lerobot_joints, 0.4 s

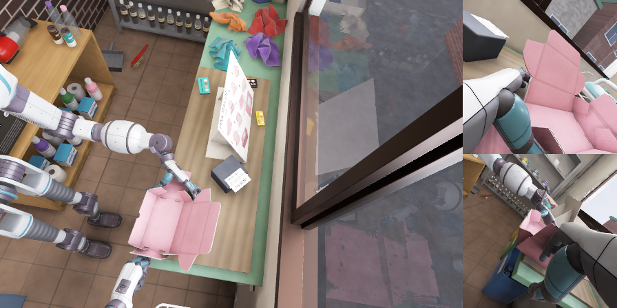R joints 17 43 -17 112 85 -65 -67, 528 -184 887, 22 25 -94, 6 96 27, 32, tips 21 22 153, 21 94 155, 8 54 93. L joints 7 14 0 102 79 -58 7, 558 93 855, -9 -92 -37, -100 10 1, 119, tips 21 44 130, 30 -160 131, 6 -160 132. Torso joints 550. Base. Camera 734 -185 1949, 3 44 -90, 98 14 11
{"right_j1.pos": 17.4, "right_j2.pos": 43.5, "right_j3.pos": -16.9, "right_j4.pos": 112.0, "right_j5.pos": 85.2, "right_j6.pos": -64.6, "right_j7.pos": -66.9, "right_grip.pos": 27, "right_thumb_x.pos": 21.5, "right_thumb_y.pos": 22.0, "right_thumb_z.pos": 153.1, "right_index_x.pos": 21.3, "right_index_y.pos": 94.4, "right_index_z.pos": 154.7, "right_middle_x.pos": 8.4, "right_middle_y.pos": 54.1, "right_middle_z.pos": 92.8, "left_j1.pos": 6.9, "left_j2.pos": 14.4, "left_j3.pos": -0.1, "left_j4.pos": 101.8, "left_j5.pos": 78.9, "left_j6.pos": -58.4, "left_j7.pos": 7.3, "left_grip.pos": 100, "left_thumb_x.pos": 21.2, "left_thumb_y.pos": 44.3, "left_thumb_z.pos": 130.0, "left_index_x.pos": 30.1, "left_index_y.pos": -159.6, "left_index_z.pos": 130.6, "left_middle_x.pos": 5.9, "left_middle_y.pos": -159.9, "left_middle_z.pos": 131.6, "t1.pos": 549.9, "forward.pos": 0.0, "left.pos": 0.0, "turn_left.pos": 0.0}

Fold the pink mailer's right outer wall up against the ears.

{"right_j1.pos": 18.1, "right_j2.pos": 40.7, "right_j3.pos": -19.8, "right_j4.pos": 111.0, "right_j5.pos": 81.7, "right_j6.pos": -63.1, "right_j7.pos": -66.5, "right_grip.pos": 27, "right_thumb_x.pos": 21.5, "right_thumb_y.pos": 22.2, "right_thumb_z.pos": 153.2, "right_index_x.pos": 20.8, "right_index_y.pos": 94.8, "right_index_z.pos": 154.7, "right_middle_x.pos": 8.8, "right_middle_y.pos": 54.2, "right_middle_z.pos": 92.6, "left_j1.pos": 6.8, "left_j2.pos": 14.5, "left_j3.pos": 0.0, "left_j4.pos": 102.0, "left_j5.pos": 78.9, "left_j6.pos": -58.4, "left_j7.pos": 7.5, "left_grip.pos": 100, "left_thumb_x.pos": 21.6, "left_thumb_y.pos": 34.5, "left_thumb_z.pos": 136.5, "left_index_x.pos": 30.1, "left_index_y.pos": -152.6, "left_index_z.pos": 134.6, "left_middle_x.pos": 5.9, "left_middle_y.pos": -155.9, "left_middle_z.pos": 133.6, "t1.pos": 549.9, "forward.pos": 0.0, "left.pos": 0.0, "turn_left.pos": 0.0}
